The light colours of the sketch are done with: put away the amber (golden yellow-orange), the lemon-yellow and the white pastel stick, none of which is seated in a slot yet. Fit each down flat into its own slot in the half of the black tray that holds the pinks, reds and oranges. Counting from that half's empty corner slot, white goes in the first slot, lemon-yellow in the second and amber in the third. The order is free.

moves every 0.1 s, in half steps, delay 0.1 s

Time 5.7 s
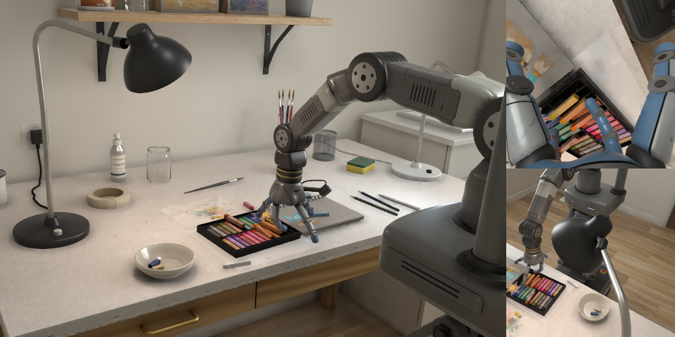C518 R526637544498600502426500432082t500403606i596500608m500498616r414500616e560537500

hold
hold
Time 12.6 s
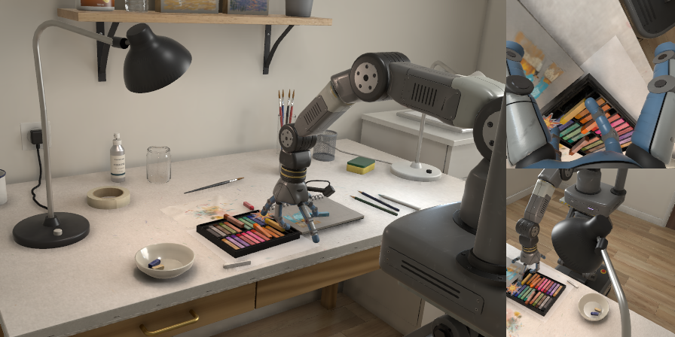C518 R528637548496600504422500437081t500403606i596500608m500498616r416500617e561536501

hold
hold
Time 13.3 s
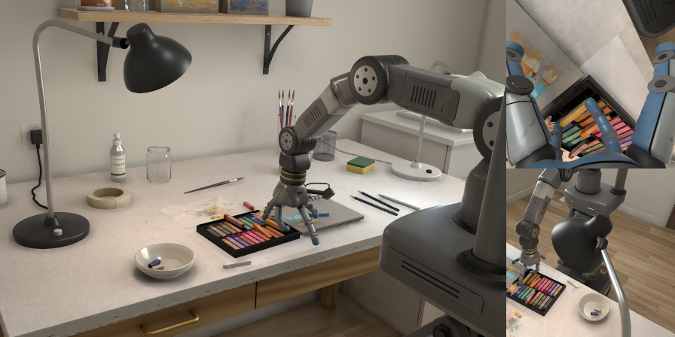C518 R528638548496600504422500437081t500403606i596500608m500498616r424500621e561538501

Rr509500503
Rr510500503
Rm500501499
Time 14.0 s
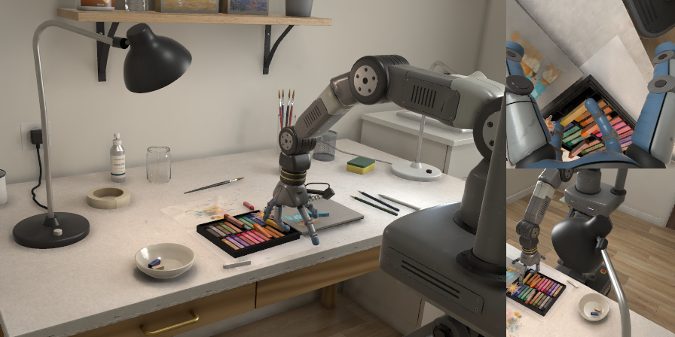C518 R528638548496600504422500437081t500403606i596500608m500498615r426500622e561538501

hold
R502496496504504504500
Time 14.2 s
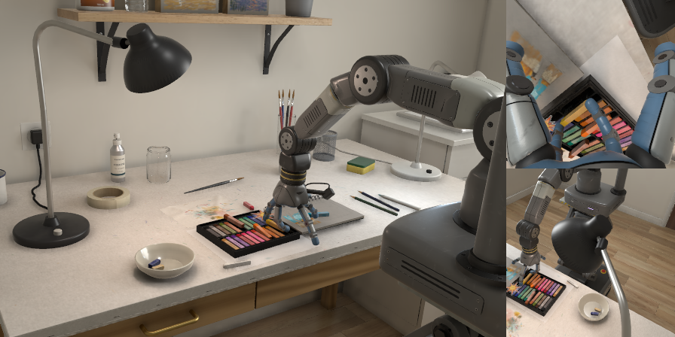C518 R528638548496600504422500437082t500403606i596500608m500499616r426500622e561538501

R501494492509508507500
R501494492511508509500
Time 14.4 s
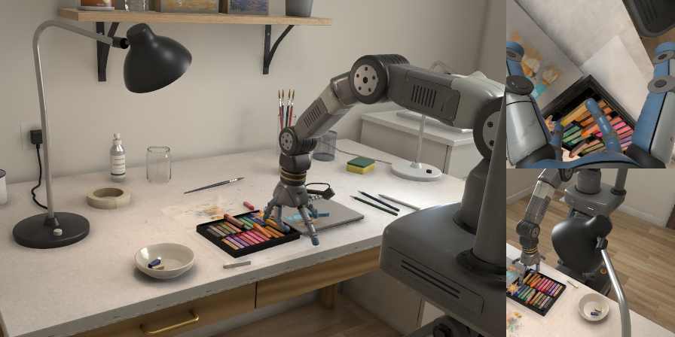C518 R527638547495600506422500438082t500403606i596500608m500499616r426500622e561537501

R501498492511508509500
R501498494507506507500
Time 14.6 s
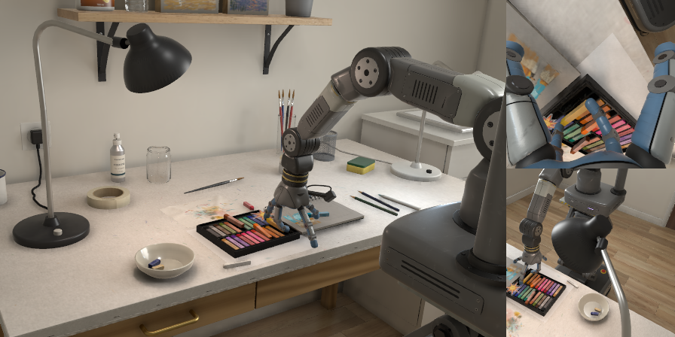C518 R527638547492599510420500440082t500403606i596500608m500499616r426500622e561533500

R502498498
hold
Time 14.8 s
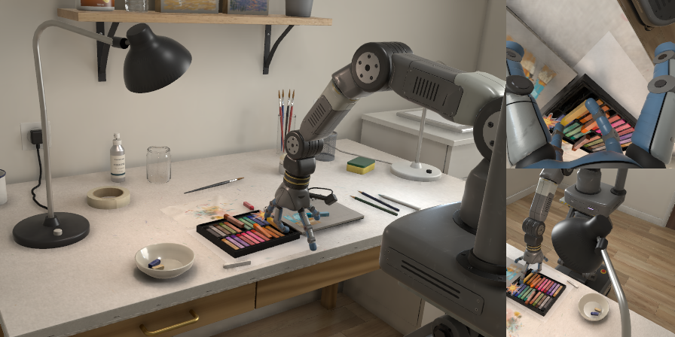C518 R527638546490599513418499442082t500403606i596500608m500499616r426500622e561531500

hold
hold
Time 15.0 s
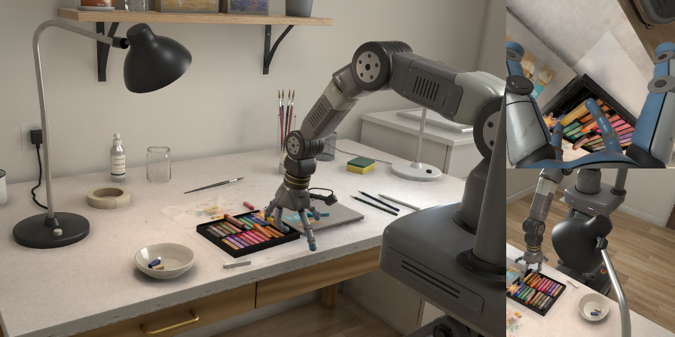C518 R527638546490599513418499442082t500403606i596500608m500499616r426500622e561531500

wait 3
R502498502498498500500
R502500502
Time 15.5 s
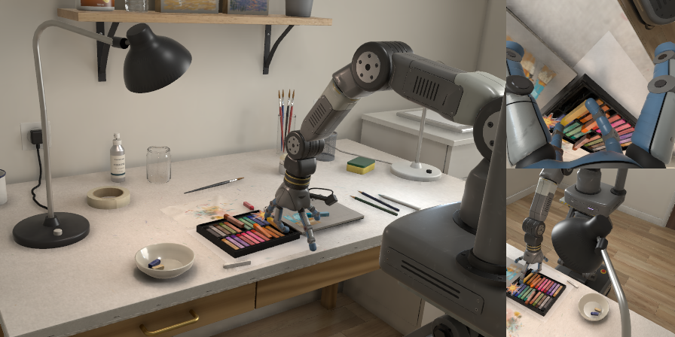C518 R527638546490599513418499442082t500403606i596500608m500499616r426500622e561531500

R502502502498500500500
R502502498
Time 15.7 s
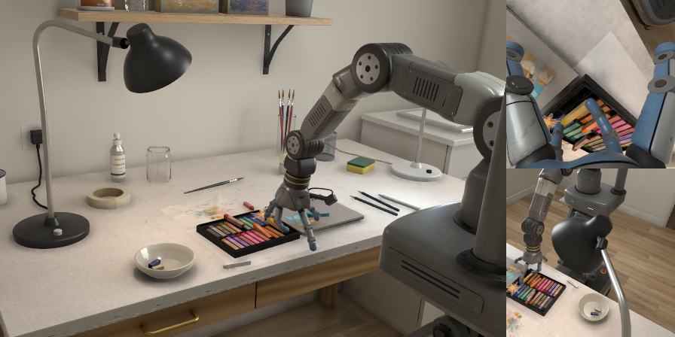C518 R527638547489599512419498442082t500403606i596500608m500499616r426500622e561532500

hold
R502500498
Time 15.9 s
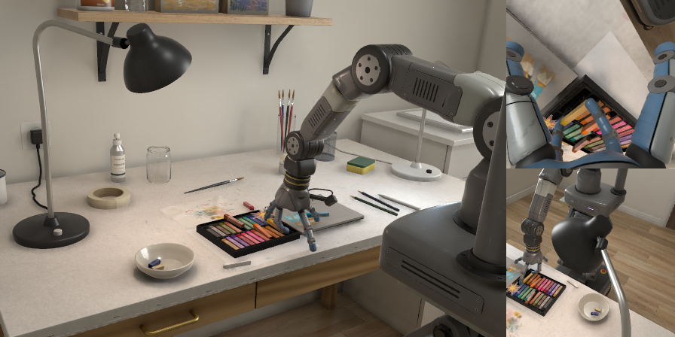C518 R527639546490599512419498442082t500403606i596500608m500499616r426500622e561533500

hold
R502500500
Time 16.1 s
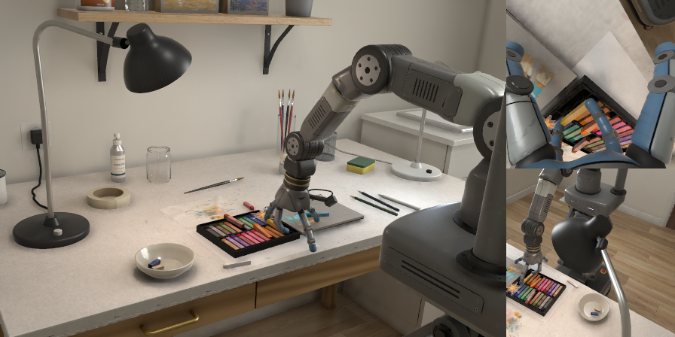C518 R527639546490599512419498442082t500403606i596500608m500499616r426500622e561533500

hold
hold
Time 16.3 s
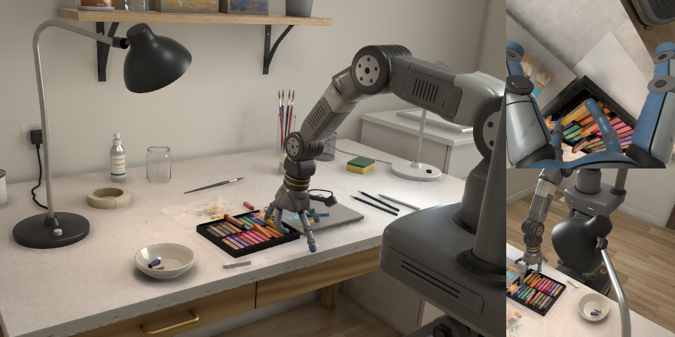C518 R527639546490599512419498442082t500403606i596500608m500499616r426500622e561533500

hold
Rm500499500r491500495
Rm500498501r490500495
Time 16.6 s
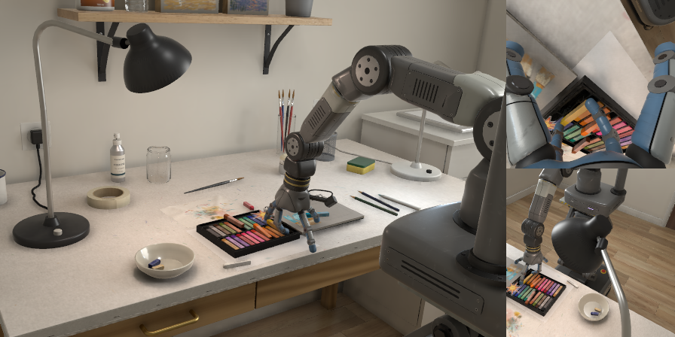C518 R527639546490599512419498442082t500403606i596500608m500499616r426500622e561533500

Rm500498500r490500495
Rm500499500r493500496
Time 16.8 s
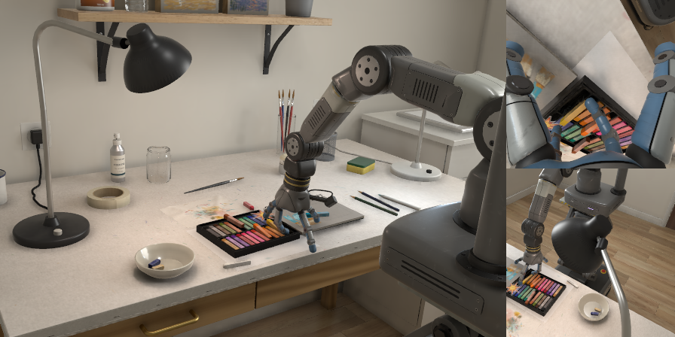C518 R527639546490599512419498442081t500403606i596500608m500498617r419500618e561533500

Rr498500499
Rm500501500r501500501
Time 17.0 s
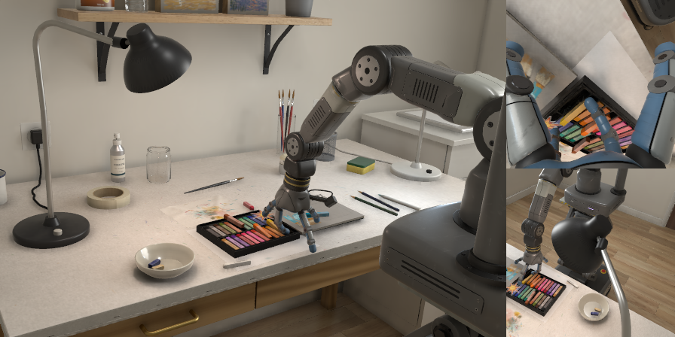C518 R527639546490599512419498442080t500403606i596500608m500497616r415500616e561533500

hold
Rr502500501
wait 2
R502492498489500491500
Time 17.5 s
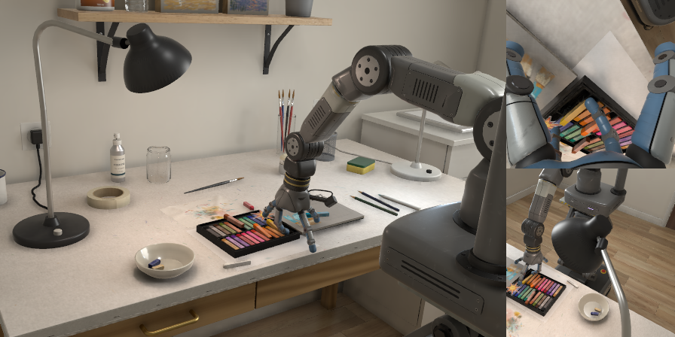C518 R527639546490599512419498442081t500403606i596500608m500498616r417500618e561533500

R503488494480500482500
R509488489482500484500
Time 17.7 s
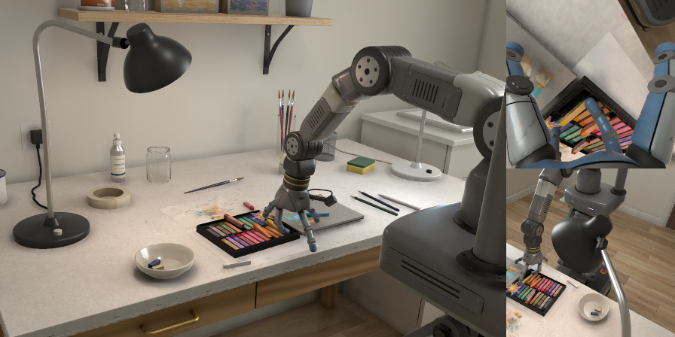C518 R527639546492599508418498442081t500403606i596500608m500498616r417500618e561534501

R513490487489500489500
R513492485493500495500
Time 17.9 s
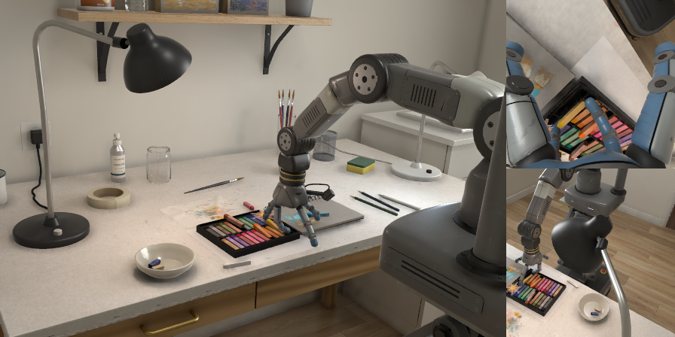C518 R528638545499600501419500442081t500403606i596500608m500498616r417500618e561537501

R511496487496500496500
R507498493
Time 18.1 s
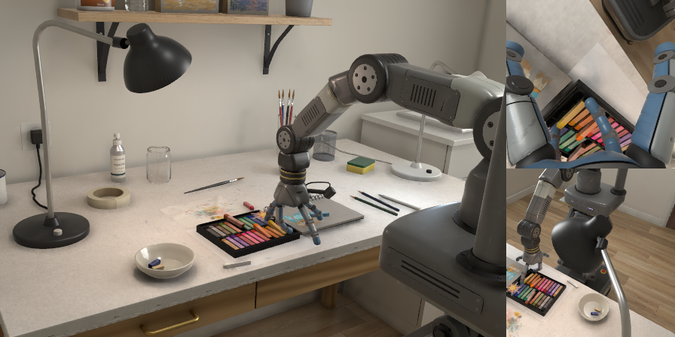C518 R529637543501600499418500442081t500403606i596500608m500498616r417500618e561537500

R504498498
hold
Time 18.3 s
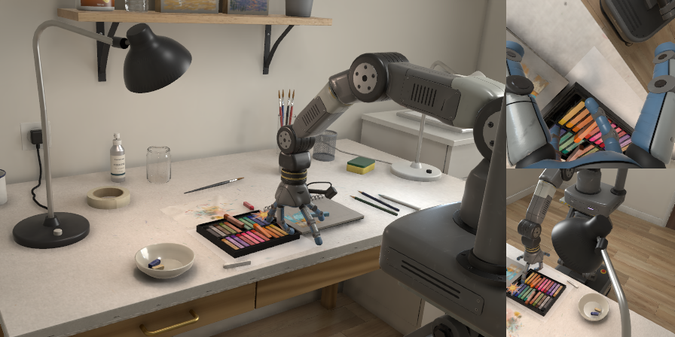C518 R530637543502600498418500442081t500403606i596500608m500498616r417500618e561537500

hold
R500484496500488502500
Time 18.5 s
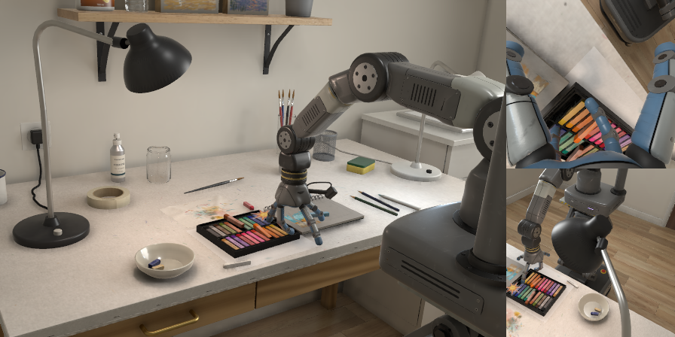C518 R530637543502600498418500442081t500403606i596500608m500498616r417500618e561536500

R497472490500474502500
R488466479500458502500
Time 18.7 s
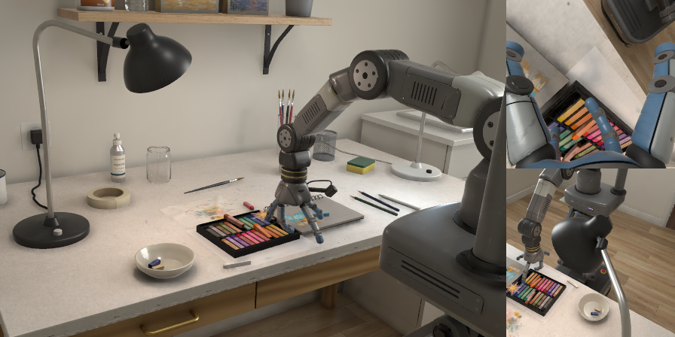C518 R529635542501600498422500437081t500403606i596500608m500498616r417500618e561535500

R477464466502446502500
R467470453502436504500
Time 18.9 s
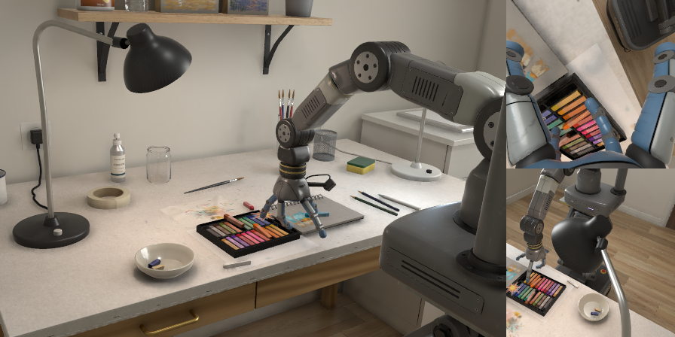C518 R527632540501600499434499425081t500403606i596500608m500498616r417500618e560532499

R460478443502430504500
R456488438502426504500
